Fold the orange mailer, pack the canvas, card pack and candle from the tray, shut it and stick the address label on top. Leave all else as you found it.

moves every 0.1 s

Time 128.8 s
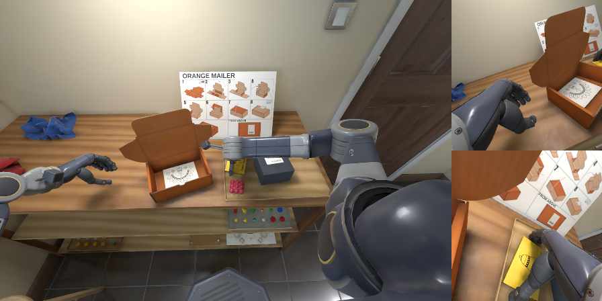C549 R508652365500600500522500598096t515480619i521613620m504614622r488614618l472610598e577579324 L403625330540590517503517402032t515477624i521430625m504430626r488429622l473427609e385605221 E479549

Ri500487505m500487504r500488504l500490507
Rt500500499i500496502m500496501r500494501l500496503
Rt500506501i500496502r500498501
Rt500515503i500495502m501500500r500499500
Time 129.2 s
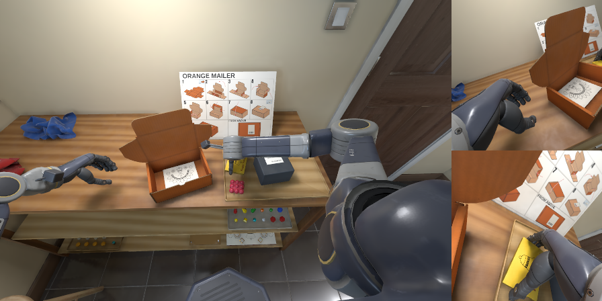C549 R508651365500600501522499598096t516482620i521606624m504607624r488604621l472602604e577579324 L403625330540590517503517402032t515477624i521430625m504430626r488429622l473427609e385605221 E479549

Rt500516503m500499500
Rt499515503i500490503m500495501r500497501l500499500
Rt499512503i500487504r500495502
Rt498511502r500494502
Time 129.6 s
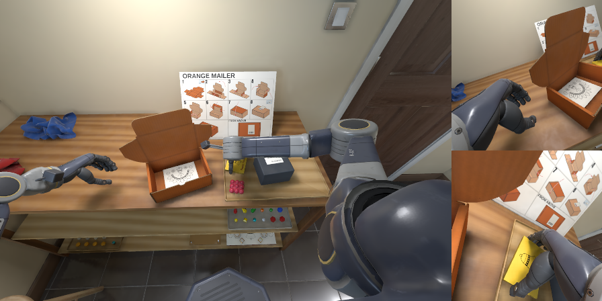C549 R508651365500600501522499598096t516487622i521608623m504608624r488607621l473598605e577579324 L403625330540590517503517402032t515477624i521430625m504430626r488429622l473427609e385605221 E479549

Rt498512503i500488504r500496501
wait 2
R501501498
R501497497t499515503i500490503m501497501
R500490498
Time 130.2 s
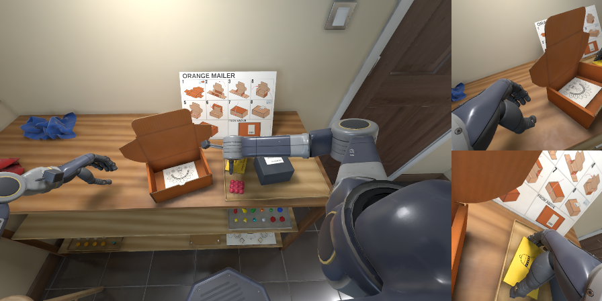C549 R508651365500600500522500598096t515485622i521607624m504606625r487606621l473597606e578579324 L403625330540590517503517402032t515477624i521430625m504430626r488429622l473427609e385605221 E479549

R500474499e503486502
R500460499e504478503
R501454499e503475503
R500454498500499500500e505478501
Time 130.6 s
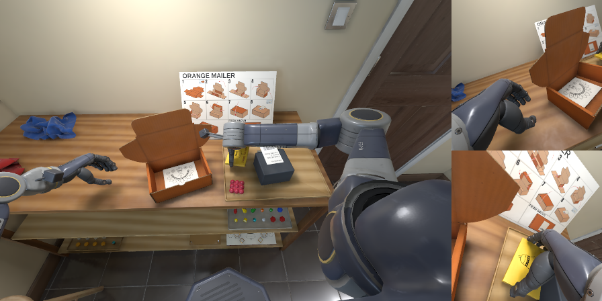C549 R508636365500600500522500598096t515486622i521606624m504607625r487606621l473597606e579571325 L403625330540590517503517402032t515477624i521430625m504430626r488429622l473427609e385605221 E479549

R500459497500491500500e512480496
R500466496500481500500e518480491
R501478495500475500500e521486487
R501490495500473500500i500492503m499497501r501495501e522492485
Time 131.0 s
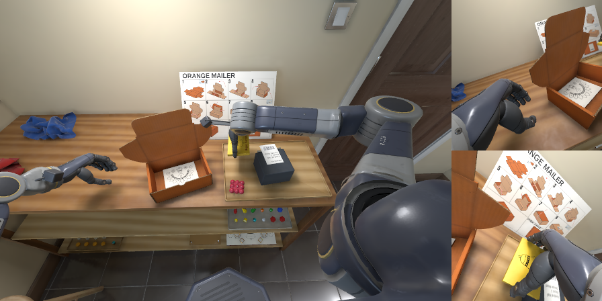C549 R508621363500600500498500600096t515486622i521606624m504607625r487606621l473597606e586563321 L403625330540590517503517402032t515477624i521430625m504430626r488429622l473427609e385605221 E479549

R500497495500472500500e523496484
R500500494500471500500e520499484
R500501494500471500500e518500485
R500500494500471500500e515498487
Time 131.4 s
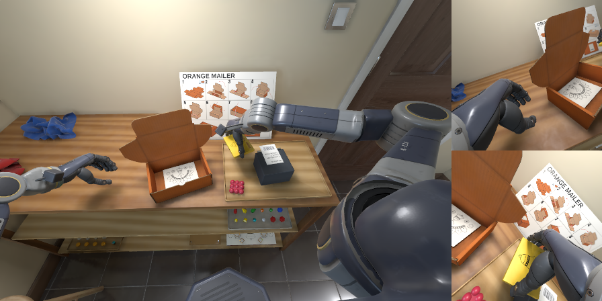C549 R508621361500600500456500590096t515487622i521607624m504607625r488606621l473597606e595562314 L403625330540590517503517402032t515477624i521430625m504430626r488429622l473427609e385605221 E479549

R500500495500471500500e511499490
R498500494500471500500e508501493
R493500492500471500500e501505499
R486500491500471500500e495510505
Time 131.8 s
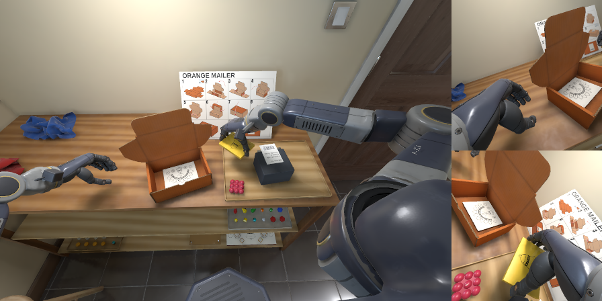C549 R506621359500600500423500563096t515487622i521607624m504607625r488606621l473598606e598561311 L403625330540590517503517402032t515477624i521430625m504430626r488429622l473427609e385605221 E479549

R478501488500471500500e487513512
R469501486500471500500e480512518
R457501483501470500500t500513503i500489503m501493501r499497501e469512525
R449501480501470500500t501509503i500492501m501491500r499499500e458513529
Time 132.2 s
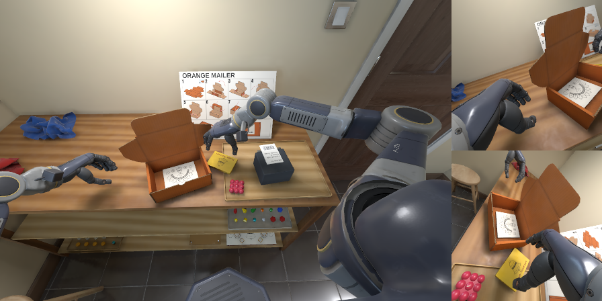C549 R493622353500600500403500524086t514499624i521597627m504603626r488602622l473598606e589567319 L403625330540590517503517402032t515477624i521430625m504430626r488429622l473427609e385605221 E479549

R444501478500471500500t501494500i500503499m500497500e451513529
R452501481500476500500t500492499e455509523
R475501490e476505511
R495500497500497501500m500501499e493500503
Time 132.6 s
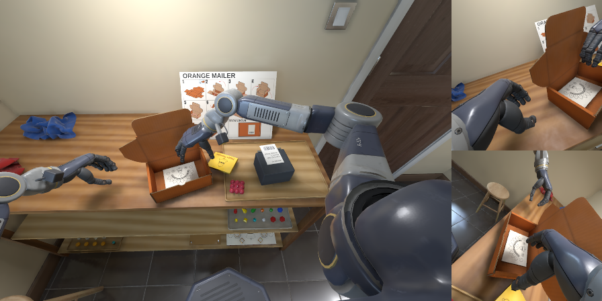C549 R474623346501600500400501491091t515494625i521600626m504600626r487601622l473598606e574570328 L403626330541590517503517402032t515477624i521430625m504430626r488429622l473427609e386605221 E479549

hold
hold
hold
R502500500500502500500t500499500i500501500m500501501r500501500l500503498
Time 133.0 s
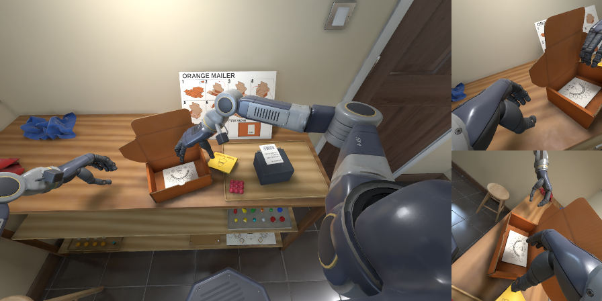C549 R474623346500600500400500491092t515493624i521600626m504600625r487601622l473598606e573570328 L403625330540590517503517402032t515477624i521430625m504430626r488429622l473427609e385605221 E479549

R515499504501513500500t500498499i500503499m500502500r500502500l499504498
R530499507502525500500l499504498
R537498509502530500500t500499500i500501500e533481483
R537499509502531500500e530479482
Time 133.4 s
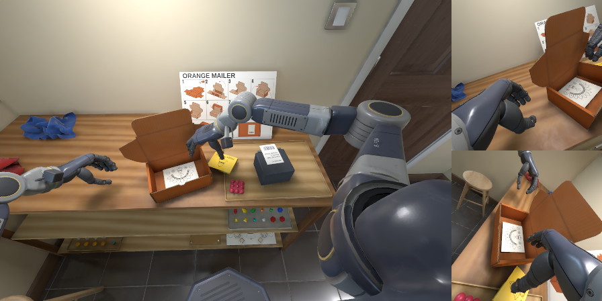C549 R484622349500600502402500521096t515491624i521603625m504602625r487603622l472600604e584565322 L403625330540590517503517402032t515477624i521430625m504430626r488429622l473427609e385605221 E479549

R535499510502531500500e523481484
R531500509501531500500
R524500509501531499500
R517500508502532499500
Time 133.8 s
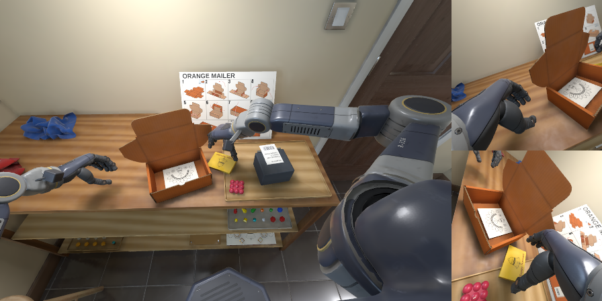C549 R498623354502600504422499563096t515491624i521602625m504602625r487603622l472601604e593559316 L403625330540590517503517402032t515477624i521430625m504430626r488429622l473427609e385605221 E479549

R509500507502532500500
R502500507502531500500
R498500507502531499500e474504520
R495501506502531499500e467503522
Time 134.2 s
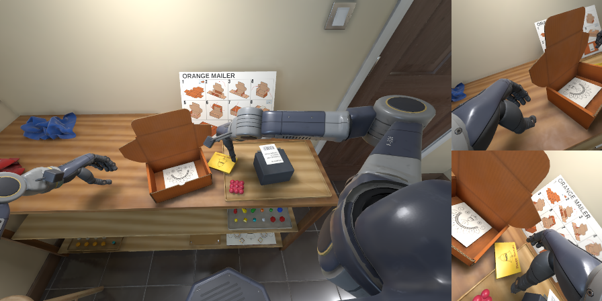C549 R500623357504600505454498589096t515491624i521602625m504602625r487603622l472601604e586562321 L403625330540590517503517402032t515477624i521430625m504430626r488429622l473427609e385605221 E479549

R493501506502532500500e463505522 Le500502502
R493500506502532500500e459507520
R493500506502531499500e458507518
R494503506502531499500e458508514 Le499498500
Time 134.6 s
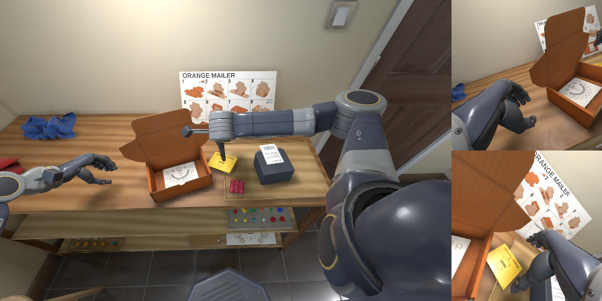C549 R497623361508600505506495600096t515491624i521602625m504602625r487603622l472601604e570563330 L403625330540590517503517402032t515477624i521430625m504430626r488429622l473427609e385605221 E479549

R494506506502531500500e459511511
R495512505502529500500e463514507
R497527503501518499500e474519503
R499535501501507500500e487518500
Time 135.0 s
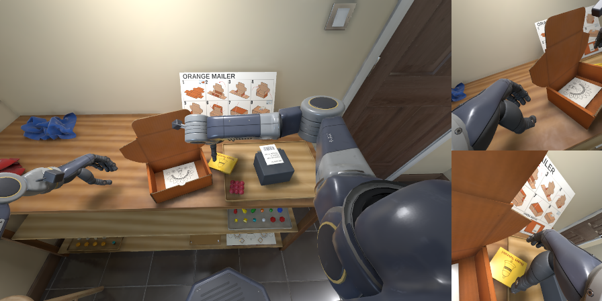C549 R495630363510599504544492590096t515491624i521602625m504602625r487603622l472601604e556570333 L403626330540590517503517402032t515477624i521430625m504430626r488429622l473427609e386605221 E479549

R501525499e496513499
R501508499
hold
hold
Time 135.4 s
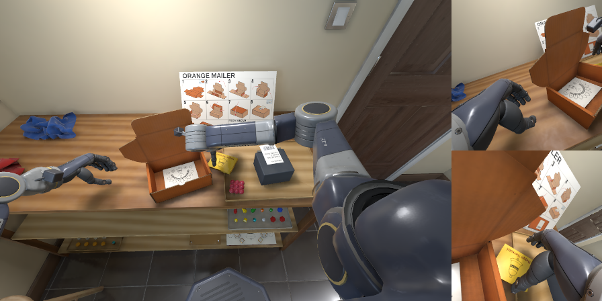C549 R495636363510599504545492589096t515491624i521602625m504602625r487603622l472601604e554573332 L403625330540590517503517402032t515477624i521430625m504430626r488429622l473427609e385605221 E479549

R500511499498500497500
R499522499497500494500
R499523498498500495500
R500517498
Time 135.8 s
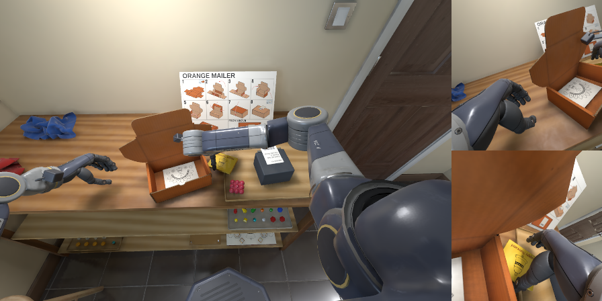C549 R494644363516599501544492589096t515491624i521602625m504602625r487603622l472601604e551577332 L403625330540590517503517402032t515477624i521430625m504430626r488429622l473427609e386605221 E479549

R501514499
R501512499500500500500
R501507499
hold
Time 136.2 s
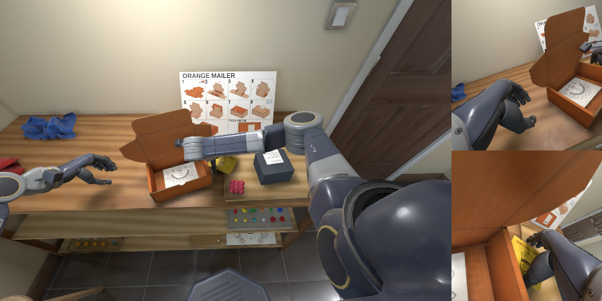C549 R494649362516599501544492589096t515491624i521602625m504602625r487603622l472601604e550580332 L403625330540590517503517402032t515477624i521430625m504430626r488429622l473427609e385605221 E479549

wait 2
L501499499
Rt500505500i500497500m500495500r500497500l500496502
Rt500512500i500489500m500487500r500489500l500490505
R500500499t500512500i500489500m500487500l500490504
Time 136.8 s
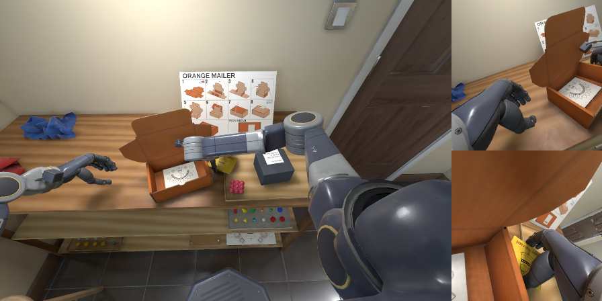C549 R495649362516599501544492589084t515497625i521597626m504597625r487598622l472596607e550580332 L403625330540590517503517402032t515477624i521430625m504430626r488429622l473427609e385605221 E479549

Rt500511500i500490500m500488501r500490499l500491503
Rt500503500i500501500m500499500l500499501
Rt500511501i500498501m500499500r500499500
Rt500519501i500495501m500497500r500498500
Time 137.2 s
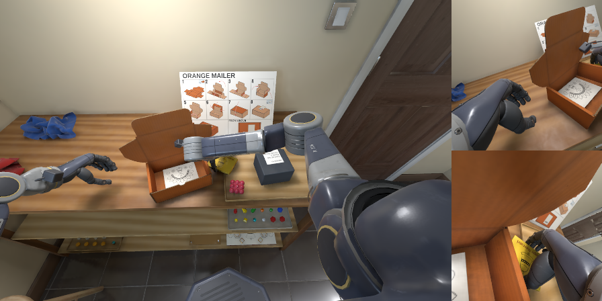C549 R494649362516599501544492589076t516501624i521593626m504592625r487592621l472590609e550580332 L403625330540590517503517402032t515477624i521430625m504430626r488429622l473427609e385605221 E479549

Rt500520501i500492501m501495500
Rt499519500i500491500m501493499l500499500
hold
hold
Rm500494500
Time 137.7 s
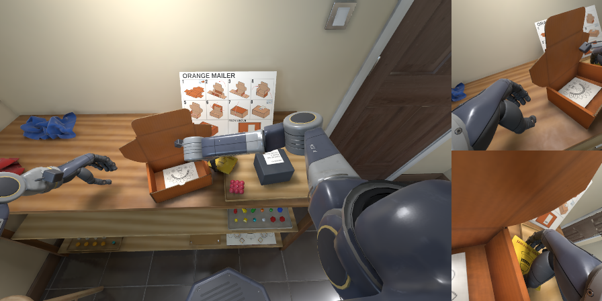C549 R494649362516599501544492589075t516502625i521592626m504592625r487592621l472589609e550580332 L403625330540590517503517402032t515477624i521430625m504430626r488429622l473427609e385605221 E479549

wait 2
R501499500
R502495500e501495501
R503488500e502490502
R505474498e504485503
